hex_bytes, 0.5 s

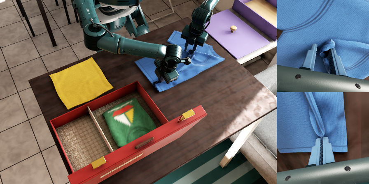R 102 895 723, -13 97 22, 48 26 -84, 3. L 251 900 909, -6 100 3, 87 7 -50, 26. Base. Camera 924, 0 81 59, 100 0 0

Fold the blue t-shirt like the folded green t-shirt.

800800800800800800F7D80580C80B800800800DBE800800800
